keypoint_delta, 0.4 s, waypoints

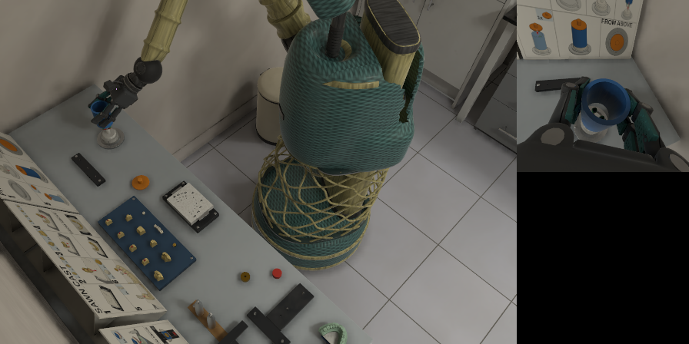R -475 1227 1060, -74 62 -26, -33 1 94, 54. Base. Camera 1361, 3 82 57, 100 -3 0

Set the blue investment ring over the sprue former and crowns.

R500521501499500504502500493 B501500499
